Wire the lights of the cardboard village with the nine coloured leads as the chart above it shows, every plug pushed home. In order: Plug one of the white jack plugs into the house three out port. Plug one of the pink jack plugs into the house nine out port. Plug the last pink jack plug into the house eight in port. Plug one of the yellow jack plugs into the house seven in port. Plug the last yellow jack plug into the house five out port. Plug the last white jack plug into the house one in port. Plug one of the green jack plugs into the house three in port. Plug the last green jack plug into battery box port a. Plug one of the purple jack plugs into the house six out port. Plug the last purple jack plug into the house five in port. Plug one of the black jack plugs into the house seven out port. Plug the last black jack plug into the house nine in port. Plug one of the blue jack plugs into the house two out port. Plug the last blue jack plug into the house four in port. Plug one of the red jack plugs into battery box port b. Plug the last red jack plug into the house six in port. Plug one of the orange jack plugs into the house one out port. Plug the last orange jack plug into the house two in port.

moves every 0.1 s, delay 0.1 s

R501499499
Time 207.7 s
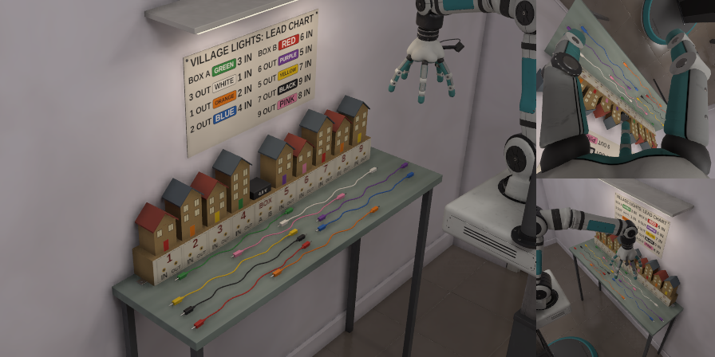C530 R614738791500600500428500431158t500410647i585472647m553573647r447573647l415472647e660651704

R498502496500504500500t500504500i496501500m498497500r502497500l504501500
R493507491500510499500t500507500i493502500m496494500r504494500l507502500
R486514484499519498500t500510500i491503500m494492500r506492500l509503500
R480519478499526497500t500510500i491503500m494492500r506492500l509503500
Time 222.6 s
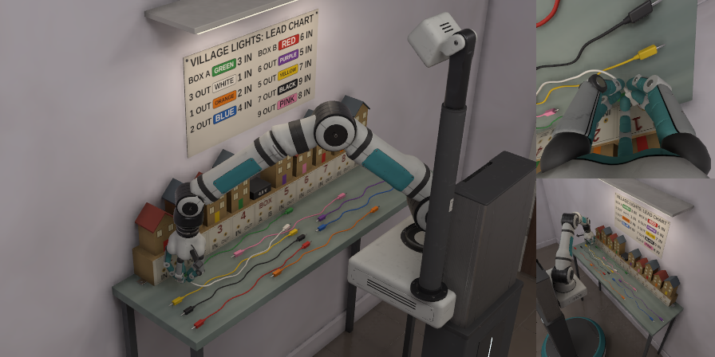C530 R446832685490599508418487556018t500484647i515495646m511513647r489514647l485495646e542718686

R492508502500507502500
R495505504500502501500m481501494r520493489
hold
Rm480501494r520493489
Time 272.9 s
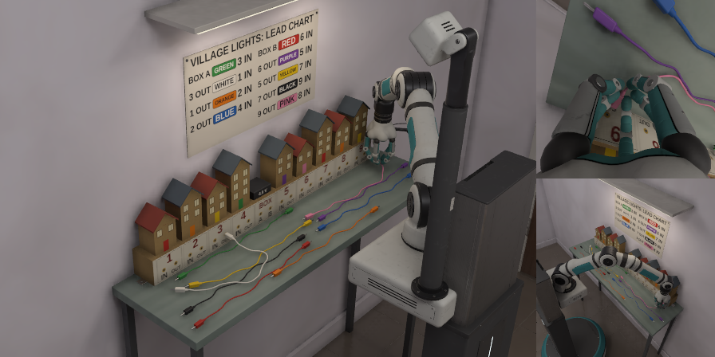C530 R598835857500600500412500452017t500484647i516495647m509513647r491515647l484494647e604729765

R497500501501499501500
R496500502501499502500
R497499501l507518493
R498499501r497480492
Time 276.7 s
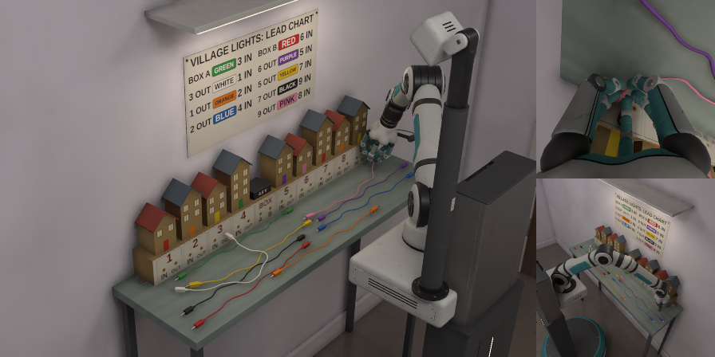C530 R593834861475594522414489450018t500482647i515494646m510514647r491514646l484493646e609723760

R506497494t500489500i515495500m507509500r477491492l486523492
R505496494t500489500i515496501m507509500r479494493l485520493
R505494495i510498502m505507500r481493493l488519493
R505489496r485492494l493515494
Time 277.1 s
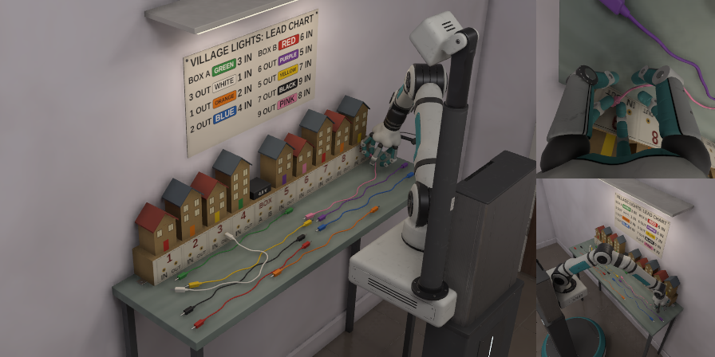C530 R596835859475594522414489450047t500469647i529490645m518524646r473520644l465499645e610721759

R505485497i501500501r490491495l499512496
R507482499r507503503l506493503
R510480503r513507505l508486504
R509483504r513507505l509485504
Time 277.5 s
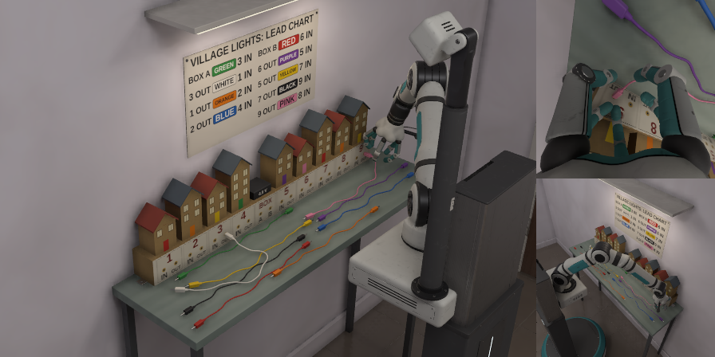C530 R598828859475594522414489450054t500467647i532490647m520527646r467519643l461504644e611718757

R505491501l505490502
R501497499r505503501l503495501
hold
hold
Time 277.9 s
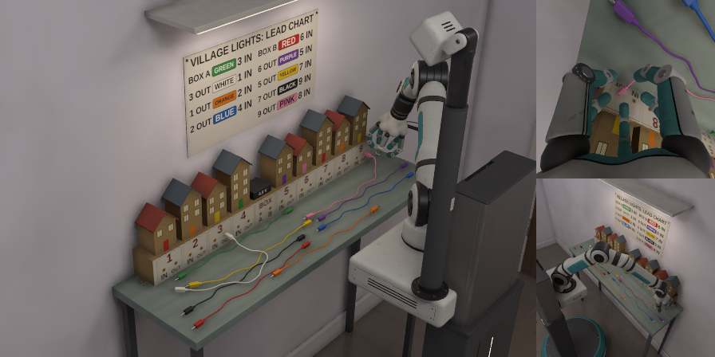C530 R600825860475594522414489450051t500466647i532490647m520527646r479526647l468490647e612717756

R495498488499499499500
R489497475499498497500r501500500
R482495462499497495500
R478494452499496494500
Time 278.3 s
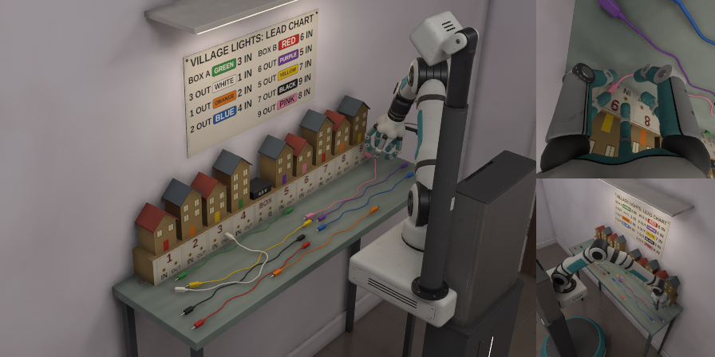C530 R597825853477595521415491448051t500466647i532490647m520527646r480527647l468490647e611714753

R474495448498495494500
R472496449498495494500
R469497452498496494500
R467497454497496494500
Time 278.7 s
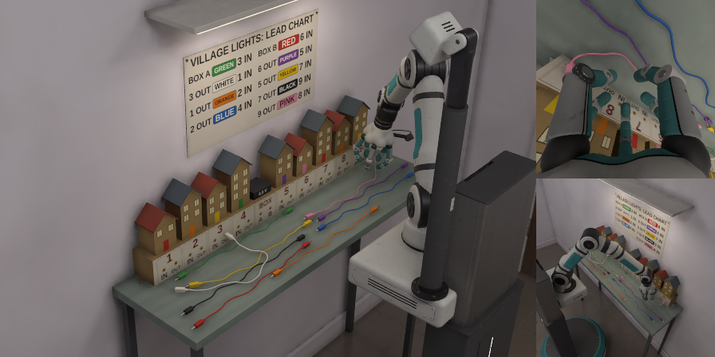C530 R586823831485597518418498443051t500466647i532490647m520527646r480527647l468490647e605703740

R464498455497495494500
R462499457498495494500
R462500457498495494500
R462500457497495494500
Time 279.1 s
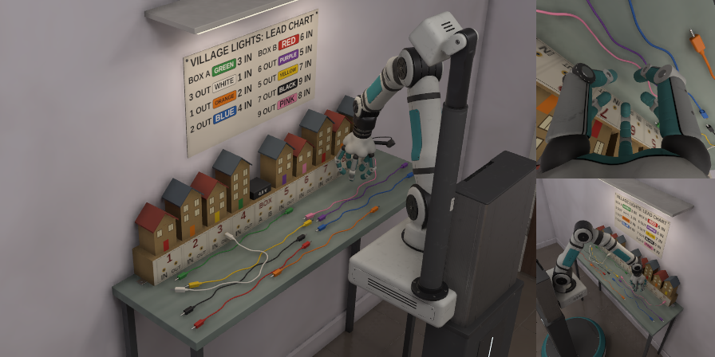C530 R570823812493599515422504437051t500466647i532490647m520527646r480527647l468490647e598697729

R462502458497495494500
R461505459498496494500
R461509460498496494500
R462510462498495495500
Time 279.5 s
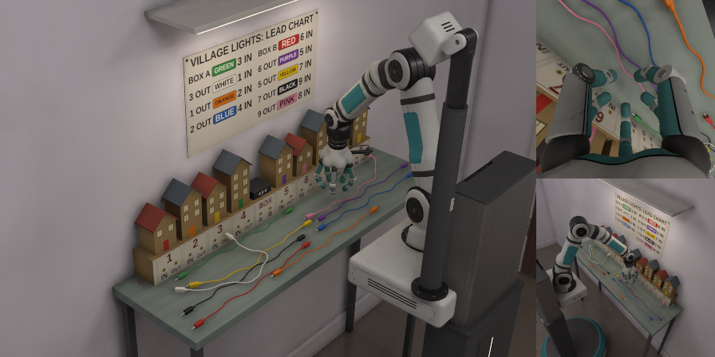C530 R553825794502599511427509432051t500466647i532490647m520527646r480527647l468490647e592695722

R470509469498496496500
R479507477498498497500
R486504485498499498500
R491502490499499499500
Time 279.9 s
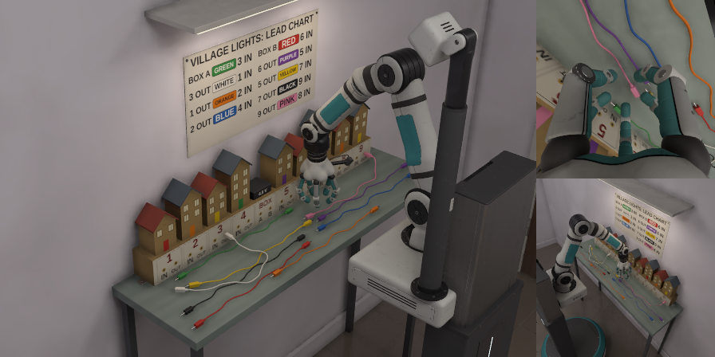C530 R541829782508599509431512428051t500466647i532490647m520527646r480527647l468490647e584696719

R496501495
hold
hold
hold
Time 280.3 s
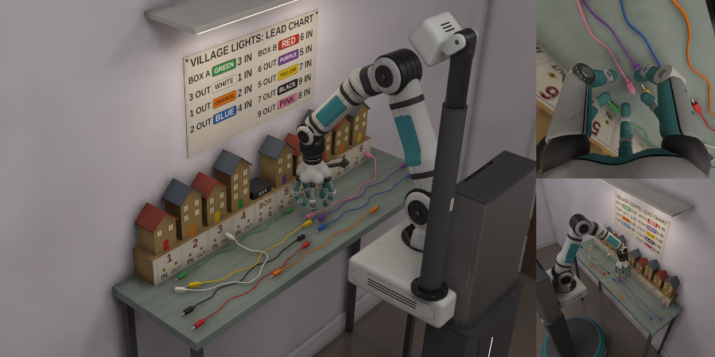C530 R539829780509599509432513428051t500466647i532490647m520527646r480527647l468490647e583697719

hold
hold
R502500501
hold
hold
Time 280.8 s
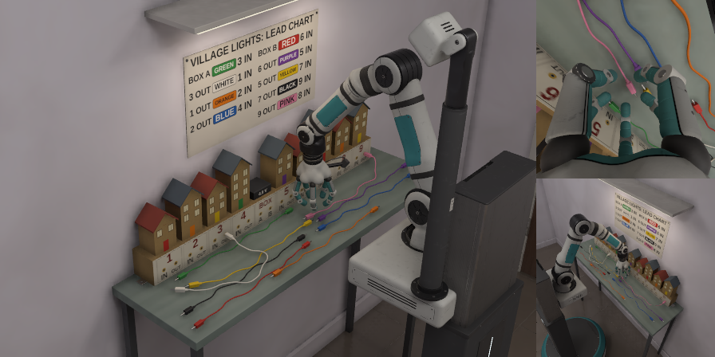C530 R539830780509599509432512428051t500466647i532490647m520527646r480527647l468490647e583697719

hold
R502506503t500504500i497501500m498498500r502497500l503501500
R503514505t500505500i495502500m497496500r503496500l504501500
R502517506l504501500
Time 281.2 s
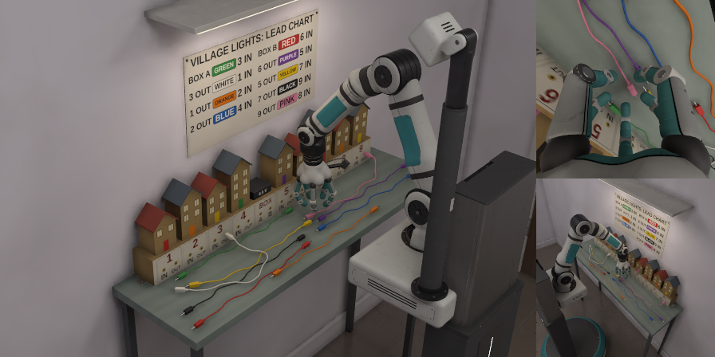C530 R540832781509599509432512428048t500468647i530490647m519526646r481526647l470490647e582697720

R502516505t500503499i495502498m497496499r503496498l505502498
R502512502t500501500i499500500m500499500r501499500l501500500
R502508500t500502499i497501499m498498499r502497499l503501499
R501505500t500505498i493502497m496494497r505494497l507502497
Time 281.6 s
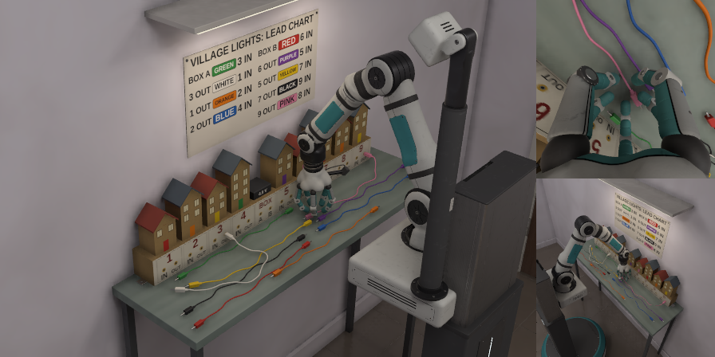C530 R540838783509599509432512428040t500472646i526492646m517523646r484522646l473491646e579700725

R500503500t500502500i499500500m499499500r501499500l501501500
R500502500t500504501i497501501m498497501r502498501l503501501
R501501499t500506501i496501502m497496502r502496502l504501502
R501500499t500509501i491503501m494492501r505493501l508503501
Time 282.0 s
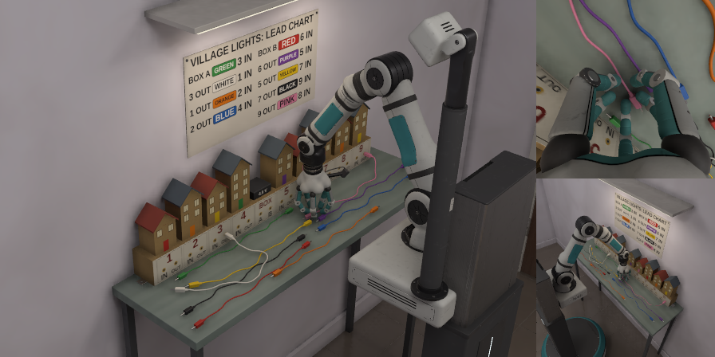C530 R540840783509599509432512428032t500476646i523493646m515520646r486519646l477493646e578701726

R500500498t500501499i498501499m499498499r501498499l502501499
R499500498t500502498i495502496m496496496r504495496l505502496
Rt500510495i486504493m490488492r511488492l514504493
R499499499t500512495i485505493m489487492r512487492l515505493
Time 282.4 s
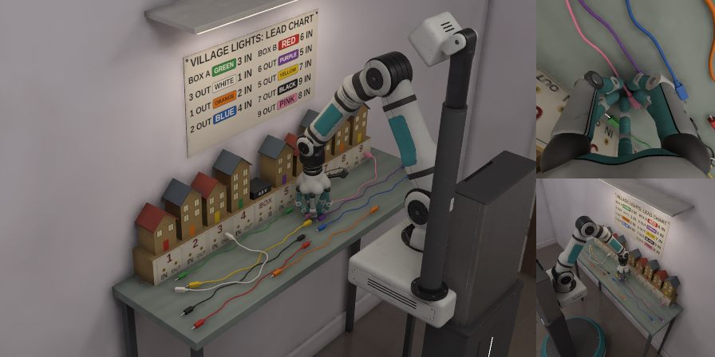C530 R539840782509599509432512428021t500481645i516495644m513515645r488514645l483495644e578701726

R499498498t500507498i492502498m492492496r509493496l508502498
R500497499t500504498i496501498m490494495r509494495l505502498
R501495500t500505498i496501497m489493494r509493494l505502497
R501491500i495502497r510492494
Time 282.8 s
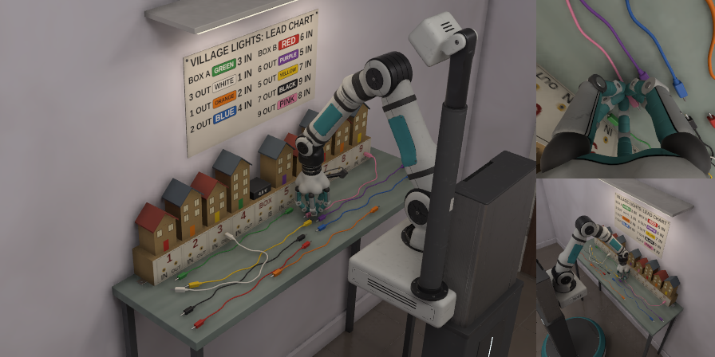C530 R539839782509599509432512428012t500488644i508498642m513510645r489509645l491497642e578701725

R501487500
R501483500t500506497m489493493r510492493
R501483500m489493494r510493493l505502497
R501489500t500505498i496501498r510493494l504502498
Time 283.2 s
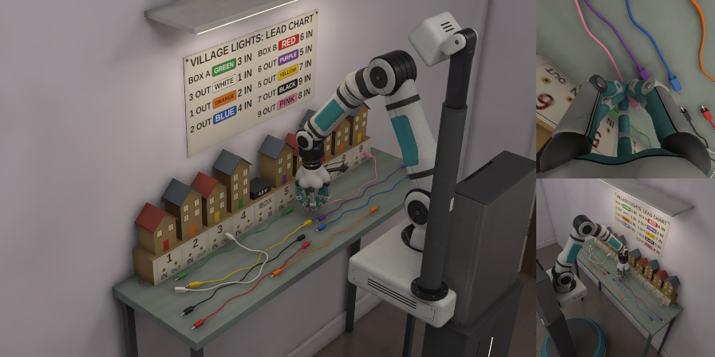C530 R539834782509599509432512428011t500488644i507498642m512509645r489508645l492497642e580699723

Rt500495503i508497505m498504502r501505502l493498505
Rt500494504r501506503
R501499499t500494503m497504502r502506502
Rt500498501m495503501r503505501
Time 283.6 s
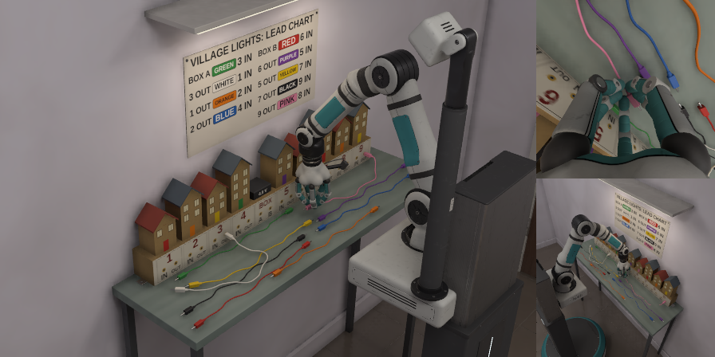C530 R539832782509599509432512428019t500484647i513496646m513513647r488513647l487495646e581698722

Rt500501499m494502500r504503499
hold
Rm494499498r505500498
Rm494498498r506499498
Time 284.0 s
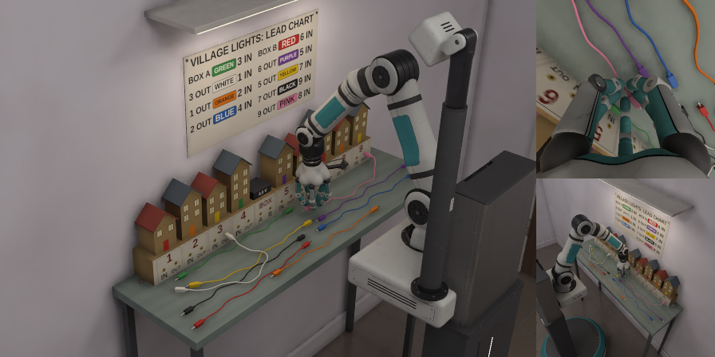C530 R539832782509599509432512428022t500484647i515495646m512516649r487516648l485495647e581698721

R502498501m493498497r507498498
R504491507500502501500m493497497r507497498
R507483514500505501500r508497497
R513475524500511501500m493497496r508497497
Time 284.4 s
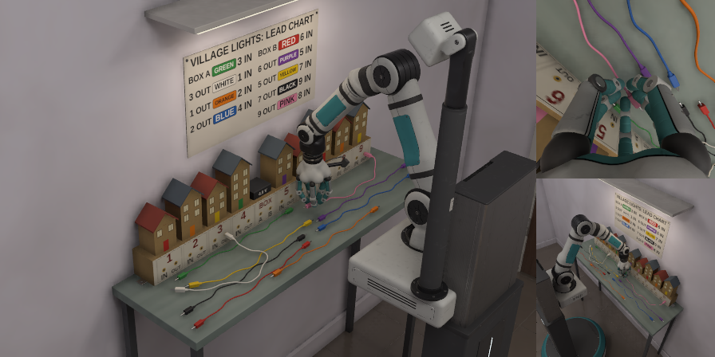C530 R540829784508599509430512429021t500484647i515495646m511515648r488516648l485495647e582698721

R520471533500517501500m492497496r508497497
R527479537500524502500r509496497
R531492537500529503500m491497496r509496496
R534500536500532503500r510497496
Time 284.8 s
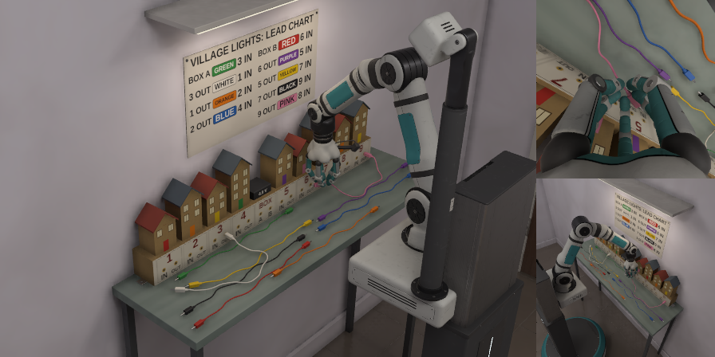C530 R549820798508600506412510453019t500484647i515495646m512514647r488514648l485495647e587697723

R534503534500533503500r510497496
R533505532500533502500m490498496
R531506531500532502500r510497496
R530508529500532503500m489498497r511497496
